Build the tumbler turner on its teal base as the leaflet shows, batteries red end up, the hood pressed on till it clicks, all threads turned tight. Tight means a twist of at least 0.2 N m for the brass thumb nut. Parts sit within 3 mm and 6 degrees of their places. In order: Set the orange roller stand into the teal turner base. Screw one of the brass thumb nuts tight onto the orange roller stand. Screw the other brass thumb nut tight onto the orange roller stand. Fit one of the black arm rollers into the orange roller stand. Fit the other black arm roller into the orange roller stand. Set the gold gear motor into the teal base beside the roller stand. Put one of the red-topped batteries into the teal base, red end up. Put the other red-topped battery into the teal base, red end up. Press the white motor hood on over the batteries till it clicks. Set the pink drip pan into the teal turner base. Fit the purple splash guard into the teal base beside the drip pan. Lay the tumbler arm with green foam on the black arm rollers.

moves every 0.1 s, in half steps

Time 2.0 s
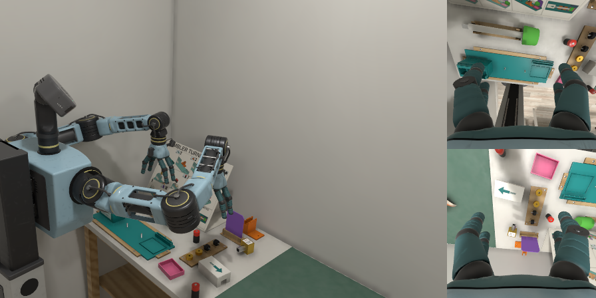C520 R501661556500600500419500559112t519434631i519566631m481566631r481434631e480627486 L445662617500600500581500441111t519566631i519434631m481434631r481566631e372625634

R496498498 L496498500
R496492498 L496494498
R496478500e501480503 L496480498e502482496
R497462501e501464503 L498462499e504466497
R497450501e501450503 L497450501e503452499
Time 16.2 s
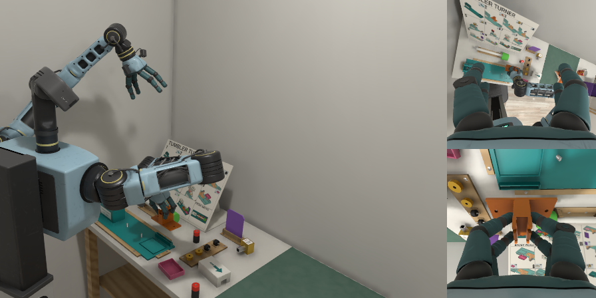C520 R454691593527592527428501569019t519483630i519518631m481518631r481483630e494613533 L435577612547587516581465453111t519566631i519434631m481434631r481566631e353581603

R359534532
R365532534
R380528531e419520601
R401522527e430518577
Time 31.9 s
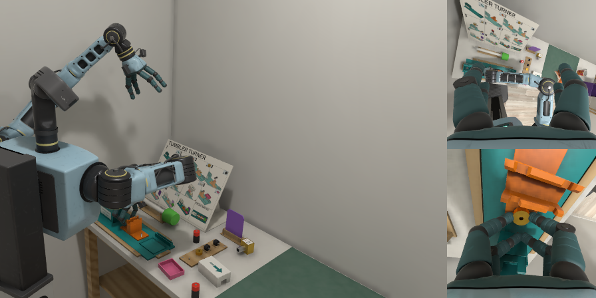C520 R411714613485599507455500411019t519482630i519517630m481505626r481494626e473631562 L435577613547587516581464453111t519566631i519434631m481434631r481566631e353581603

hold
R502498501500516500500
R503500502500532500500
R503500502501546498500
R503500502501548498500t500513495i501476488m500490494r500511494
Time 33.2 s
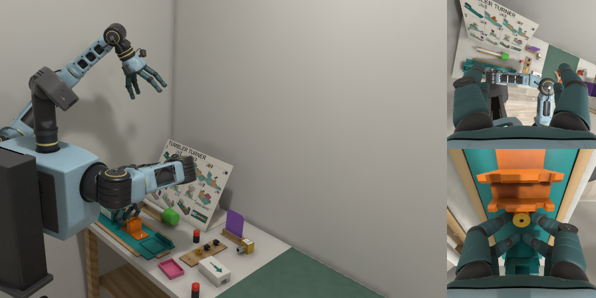C520 R413714613490599509431500428025t519480630i519521630m481509626r481491626e473631562 L435577612547587516581464453111t519566631i519434631m481434631r481566631e353581603

R530504491488500486500t500505499i500490498m500500502r500501502
R532502507t500501501i500498501m500509505r500491504
R516502525t500506498i500492497m500495499r500505498
R491500534t500499501i500503501m500507502r500493502
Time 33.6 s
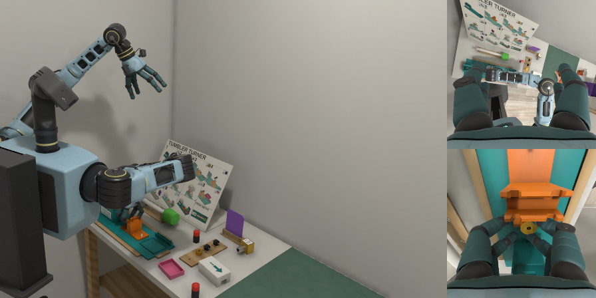C520 R417715614495600504431500428019t519484630i519519630m481514630r481487629e472630563 L435576612547587516581464453111t519566631i519434631m481434631r481566631e353581603

R471500541i500502501m500506501
R457498540502500501500i500500501
R436500514i500494500m500503501
R434502477t500499500i500485498e475494516
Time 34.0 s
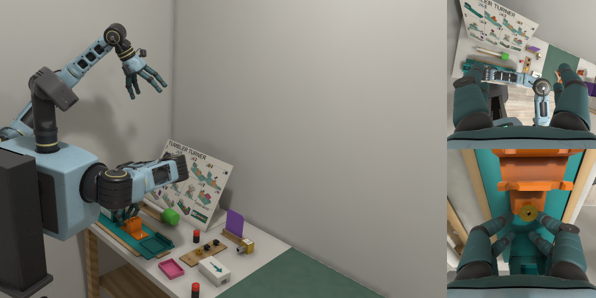C520 R410715618495600504431500427027t519482631i519525632m481520631r481481631e466632567 L435577613547587516581464454111t519566631i519434631m481434631r481566631e353581603

R461500452i500486498e503488500
R496496444i500495499
R526496447i500500499
R543500455t501506499i500502500
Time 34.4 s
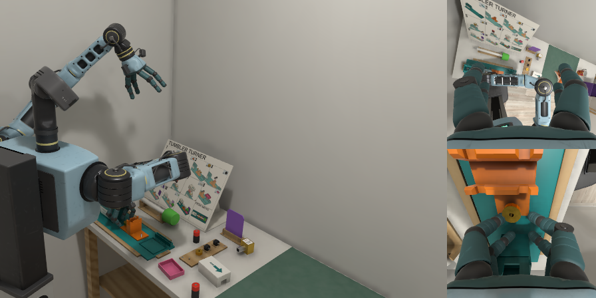C520 R409715611495600506432501427033t517469633i519518631m481520631r481481631e467630566 L435577613547587516581464454111t519566631i519434631m481434631r481566631e353581603

R555502485t501513498
R557500521t501516497
R533498546t501512497
R502500552t500502499
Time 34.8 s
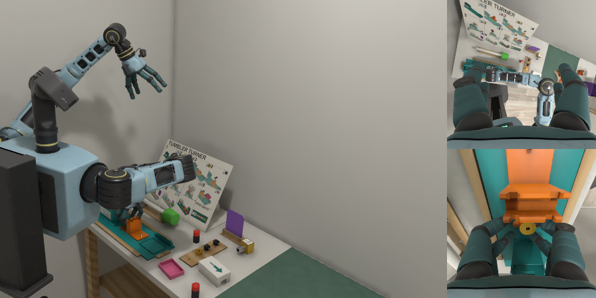C520 R417715613495600505431500428018t519485630i519520631m481520631r481481631e472630563 L435576612547587516581465453111t519566631i519434631m481434631r481566631e353581603

R473500548t500497501
R457498540
R440500512t500497501i500490498e462498523
R438502475i500484497e475492516
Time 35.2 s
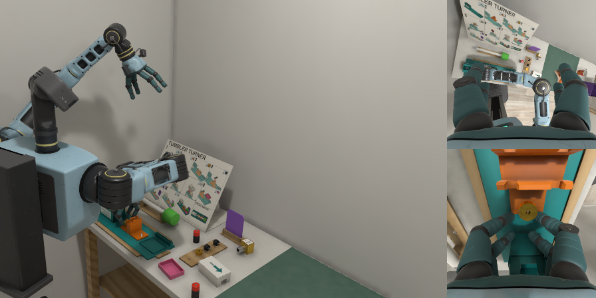C520 R410715618495600504431500428026t519482631i519524632m481520631r481481631e466632567 L435577613547587516581464454111t519566631i519434631m481434631r481566631e353581603

R462500451i500486497e503486500
R496496444i500496499e523494487
R523496447i500501501e538494477
R541500454i500503501e545494472
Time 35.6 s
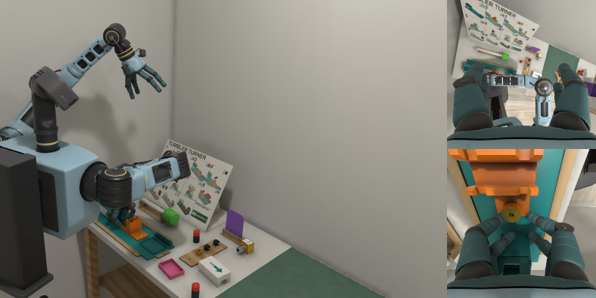C520 R409715611495600506432501427032t517469633i519517631m481520631r481481631e467630566 L435577613547587516581464454111t519566631i519434631m481434631r481566631e353581603

R555502485t502513497e537494475
R557500521t502517496
R534498547t501512497
R502500552t500502500
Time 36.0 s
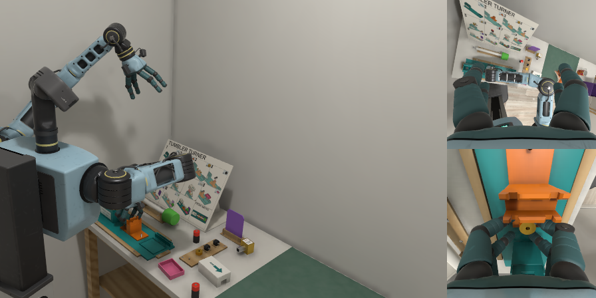C520 R417715613495600505431500428018t519485630i519520631m481520631r481481631e472630563 L435576612547587516581465453111t519566631i519434631m481434631r481566631e353581603

R473500548t499497501
R457498540
R443500511t500497501i500490498
R438500475i500484497
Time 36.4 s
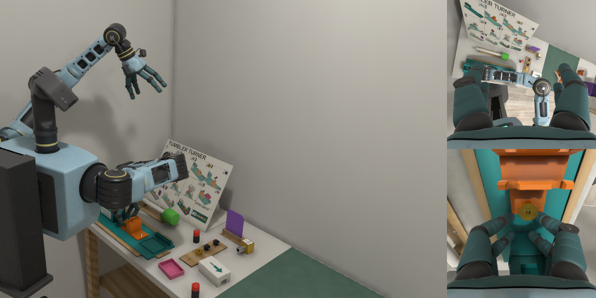C520 R410715618495600504431500428026t519482631i519524632m481520631r481481631e465632567 L435577613547587516581464454111t519566631i519434631m481434631r481566631e353581603

R464500449i500486497
R496498444i500496499
R523498447i500501500e537484478
R538500454t501507498
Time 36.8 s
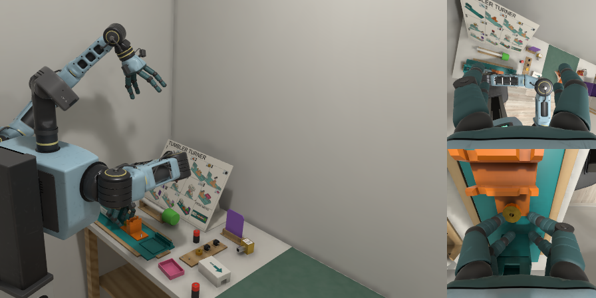C520 R409715611495600506432501427032t517469633i519517631m481520631r481481631e468630566 L435577613547587516581464454111t519566631i519434631m481434631r481566631e353581603

R541500474t501513497
R533500500t501517496
R519498515t501513497
R511500516
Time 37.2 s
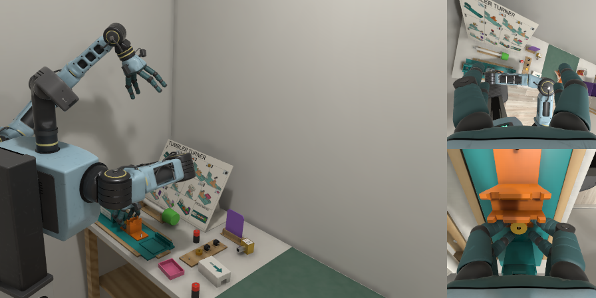C520 R414715610495600505431500428017t519485630i519518631m481520631r481481631e471629563 L435576612547587516581465453111t519566631i519434631m481434631r481566631e353581603

Rt500498501
Rt499495502
hold
hold
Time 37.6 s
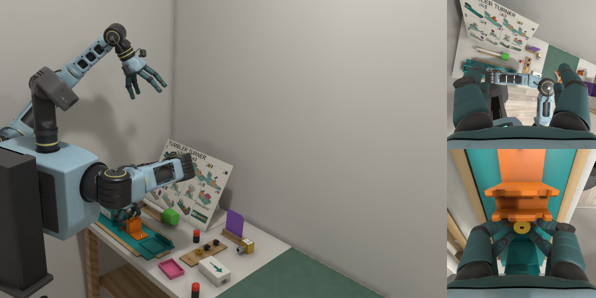C520 R415715611495600505431500428020t518482631i519518631m481520631r481481631e471630563 L435577613547587516581464454111t519566631i519434631m481434631r481566631e353581603

R512498507t500499500
R524500518
R512500530
R490500535
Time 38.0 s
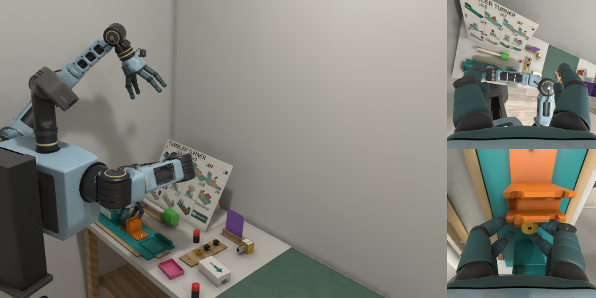C520 R417715614495600504431500428024t518481631i519521631m481520631r481481631e472630563 L435577612547587516581464453111t519566631i519434631m481434631r481566631e353581603

R469498539
R456498537
R440500512i500489499
R437500477i500484498e476496514
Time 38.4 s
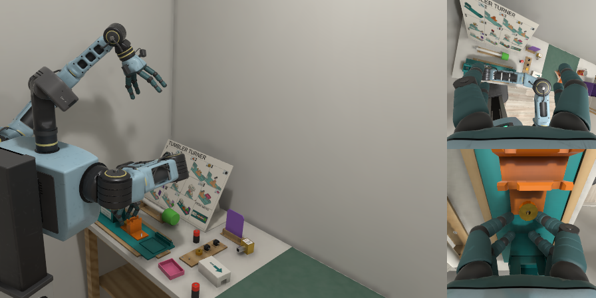C520 R410715618495600504431500428026t518481631i519524632m481520631r481481631e466632567 L435577613547587516581464454111t519566631i519434631m481434631r481566631e353581603

R462500451i500485497e503486500
R496498444i500496499
R525498446i500501500
R541500454
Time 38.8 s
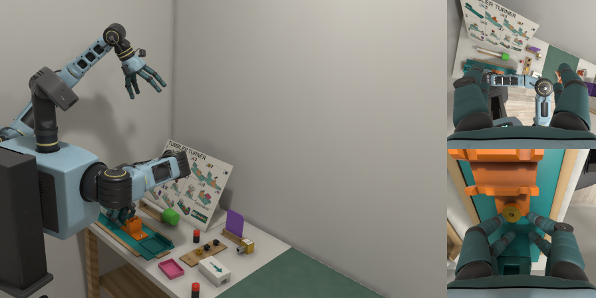C520 R409715611495600506432501427032t517469633i519517631m481520631r481481631e467629566 L435577613547587516581464454111t519566631i519434631m481434631r481566631e353581603

R555500485t502513498
R558500520t502517496i500502500
R534498547t501513496
R502500552t500502499
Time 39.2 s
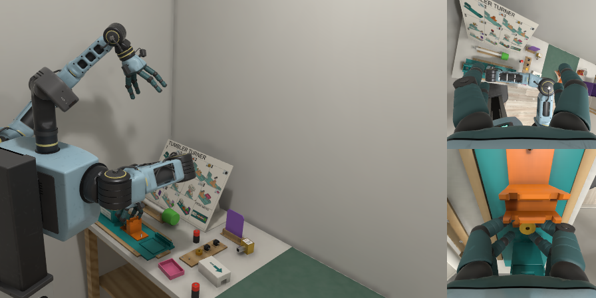C520 R417715613495600505431500428018t519486629i519520631m481520631r481481631e472630563 L435576612547587516581465453111t519566631i519434631m481434631r481566631e353581603

R473500548t500497501
R455500538
R440500512t500497501i500490499e458502525
R438500475i500484498
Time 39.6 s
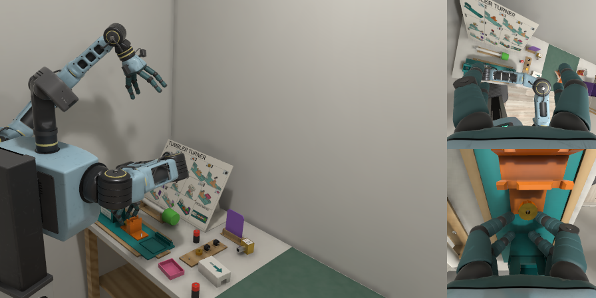C520 R410715618495600504431500428026t519482631i519524632m481520631r481481631e465632567 L435577613547587516581464454111t519566631i519434631m481434631r481566631e353581603

R464498449i500486498
R497498442i500496499
R525498448i500501500
R540500455
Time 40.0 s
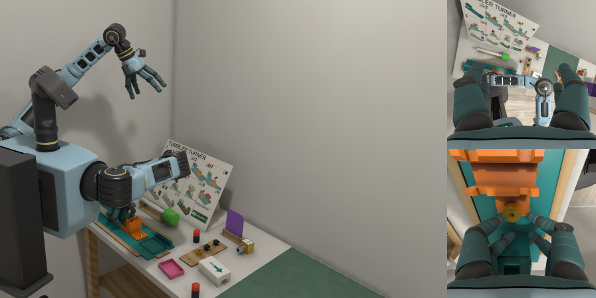C520 R409715611495600506432501427032t517469633i519517631m481520631r481481631e467629566 L435577613547587516581464454111t519566631i519434631m481434631r481566631e353581604

R555502485t501513498
R557500521t501516497
R534500547t501512497i500501500
R502500552t500502499
